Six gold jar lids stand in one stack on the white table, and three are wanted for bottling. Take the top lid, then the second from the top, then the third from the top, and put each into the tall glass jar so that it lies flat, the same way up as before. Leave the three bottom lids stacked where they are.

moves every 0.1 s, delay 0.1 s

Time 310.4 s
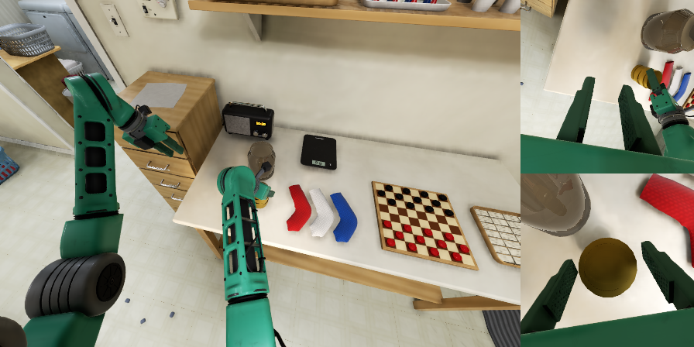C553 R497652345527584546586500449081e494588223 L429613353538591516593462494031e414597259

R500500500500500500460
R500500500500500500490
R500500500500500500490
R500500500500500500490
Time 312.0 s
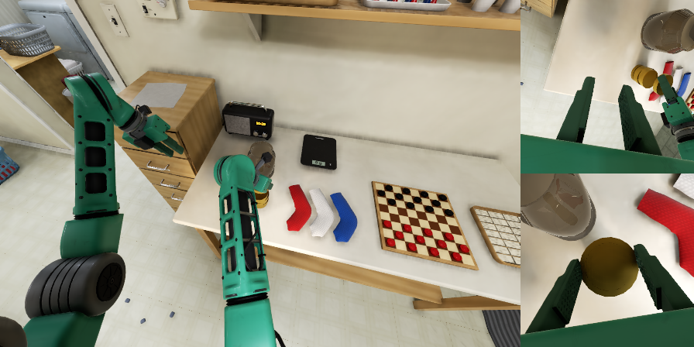C553 R497641345527584546586500449066e494586223 L429613353538591516593462494031e414597259

hold
hold
hold
hold
R502492498499502504500 L511495497501499498500
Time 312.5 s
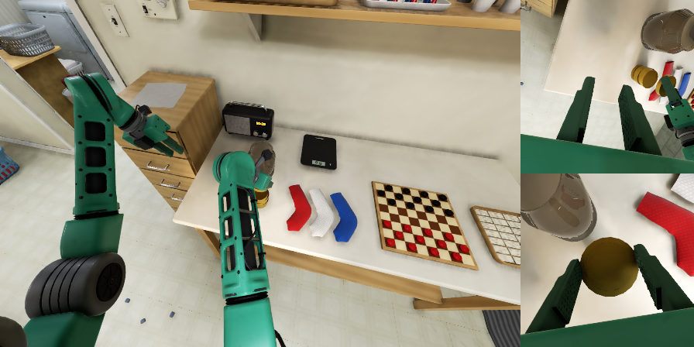C553 R497639345527584546586500449066e494585223 L429613353538591516593462494031e414597259

R505483497498505509500 L523490493501499496500
R508473496498507514500 L536484488502498494500
R508469495497509516500 L543481486502497492500
R509466493496509517500 L546479485502497492500
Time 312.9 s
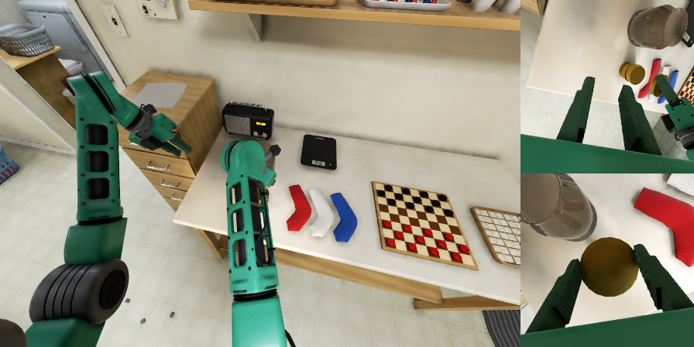C553 R499633344521588543582508444066e497583223 L437609350542589518591458495031e416599257

R509464493496509518500 L547480485502497492500
R509464494496510518500 L547479485503498492500
R509465494495510518500 L546480485503498491500
R508465494495509518500 L546478485502497491500
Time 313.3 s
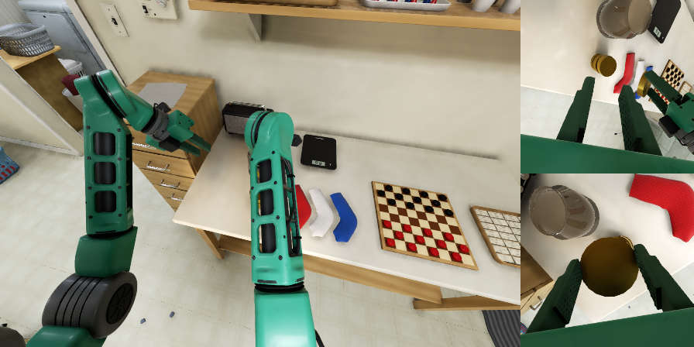C553 R502617341502593536568525431066e503576225 L458600343551582524585448497031e419603253

R509464495496509518500 L546478485502497491500
R509464495496510518500 L546478485503497491500
R508465495496509518500 L546479485503498492500
R507470495497508515500 L546479485502498492500
